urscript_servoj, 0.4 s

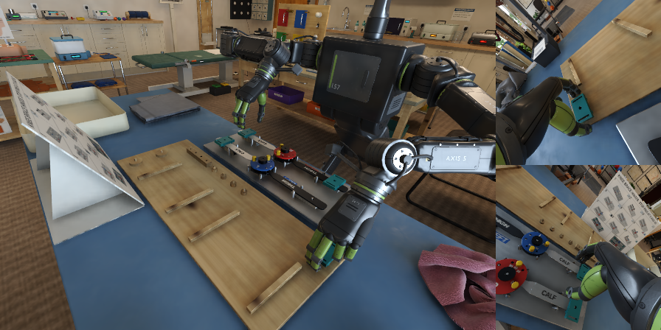R joints 95 44 -88 128 -121 89 -97, 438 -124 123, 1 -1 -100, 100 1 1, 63, tips 15 8 124, 24 86 126, 6 86 126, -10 40 66, -21 39 59. L joints 70 53 -73 91 54 -62 42, 590 292 24, 0 0 -100, -100 -1 0, 70, tips 15 -4 125, 24 -89 125, 6 -89 125, -10 -40 66, -21 -39 60. Torso joints 325. Base. Camera 940 423 440, -56 -62 -55, -76 65 4
servoj([1.6558, 0.7744, -1.5297, 2.2399, -2.1167, 1.5456, -1.6921]) # right
rq_move(89) # right
set_thumb([0.015, 0.008, 0.124]) # right
set_index([0.024, 0.086, 0.126]) # right
set_middle([0.006, 0.086, 0.126]) # right
set_ring([-0.010, 0.040, 0.066]) # right
set_little([-0.021, 0.039, 0.059]) # right
servoj([1.2278, 0.9298, -1.2783, 1.5882, 0.9491, -1.0785, 0.7395]) # left
rq_move(68) # left
set_thumb([0.015, -0.004, 0.125]) # left
set_index([0.024, -0.089, 0.125]) # left
set_middle([0.006, -0.089, 0.125]) # left
set_ring([-0.010, -0.040, 0.066]) # left
set_little([-0.021, -0.039, 0.060]) # left
set_torso([0.325])
set_base([0.000, 0.000, 0.0000])

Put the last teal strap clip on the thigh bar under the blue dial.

rq_move(88) # right
set_index([0.024, 0.087, 0.126]) # right
set_middle([0.006, 0.087, 0.126]) # right
set_ring([-0.010, 0.040, 0.065]) # right
rq_move(148) # left
set_thumb([0.015, -0.015, 0.125]) # left
set_index([0.024, -0.082, 0.125]) # left
set_middle([0.006, -0.081, 0.125]) # left
set_little([-0.021, -0.039, 0.059]) # left
set_base([0.000, 0.000, 0.0002])
